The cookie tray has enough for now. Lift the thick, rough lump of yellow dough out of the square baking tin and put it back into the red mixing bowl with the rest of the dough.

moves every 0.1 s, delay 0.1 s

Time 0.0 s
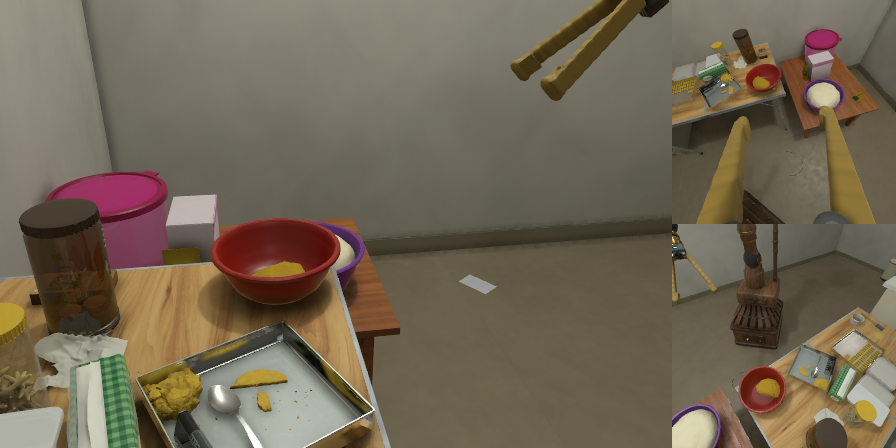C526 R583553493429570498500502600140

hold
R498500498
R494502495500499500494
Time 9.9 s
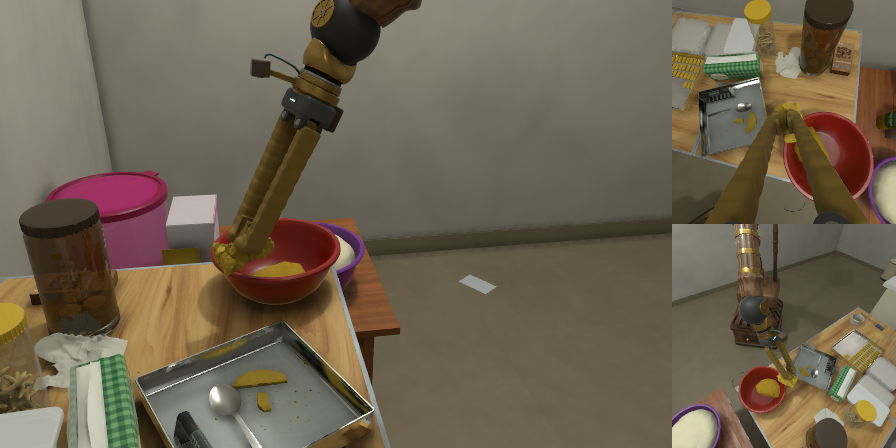C526 R469598438455586477455500589008

R517505545500507500500
R515511540500507501500
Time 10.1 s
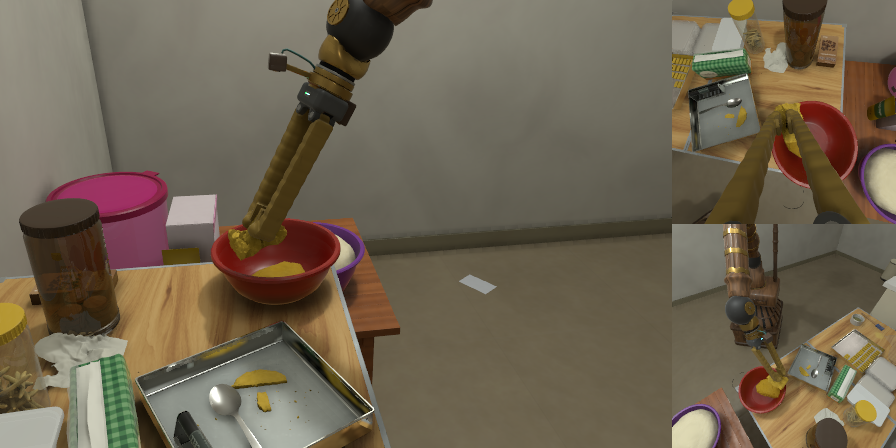C526 R473598449454586479459500591008

R511520531501505501500
R508526522
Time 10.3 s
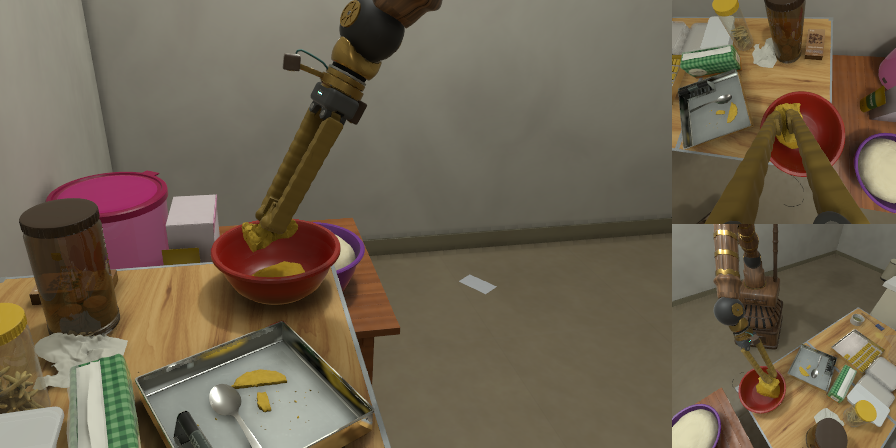C526 R476601457452586481464501593008

R505531513
R503530507
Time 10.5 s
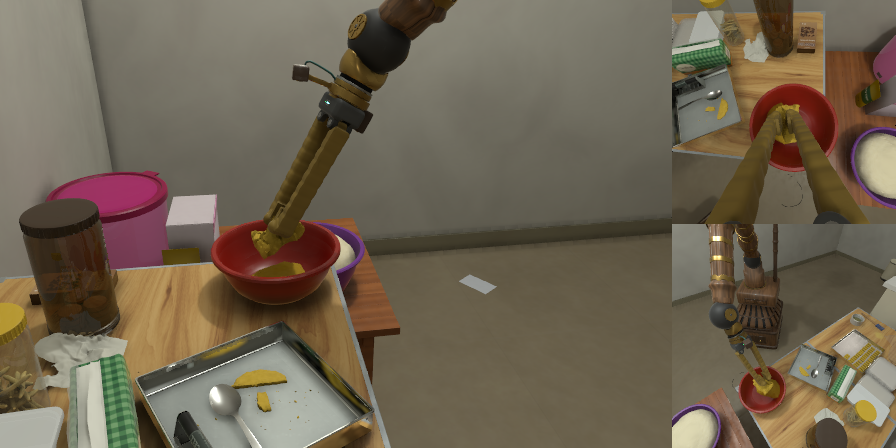C526 R478608461452586482464500593008

R501526502500500500497
R500520500
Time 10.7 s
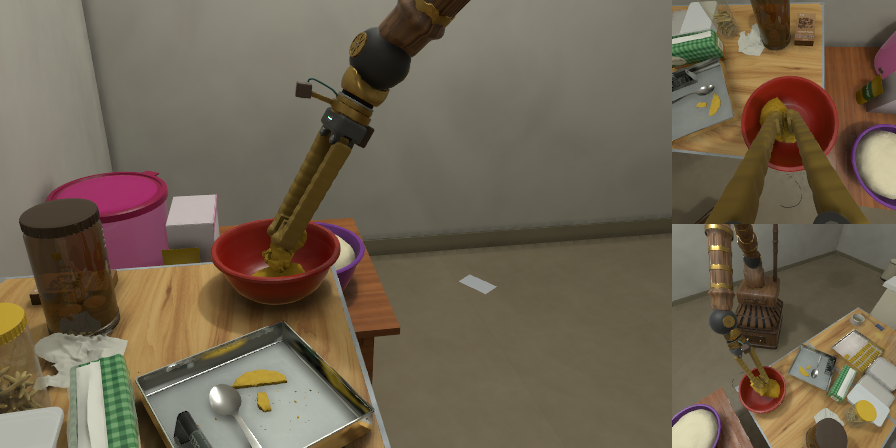C526 R478614462452586482464500593008

R500515499
R500512499501501500538
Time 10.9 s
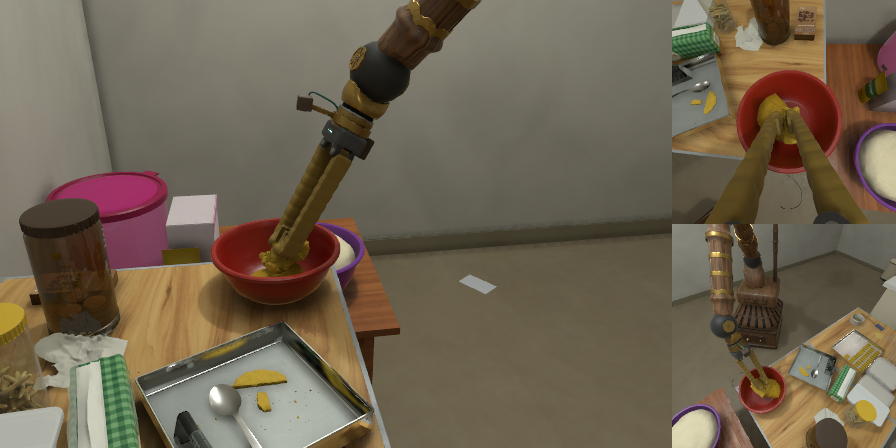C526 R478617462452586481464500593008

R500508500
R500503499500500500500
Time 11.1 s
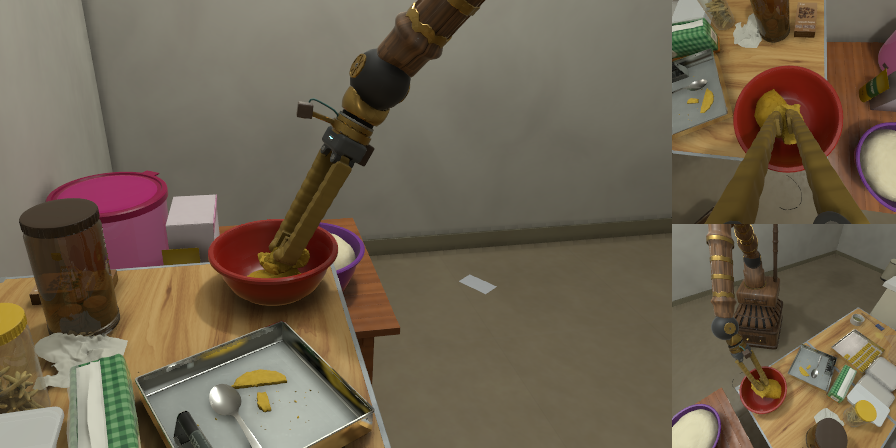C526 R478620462452586482465500594005

hold
hold
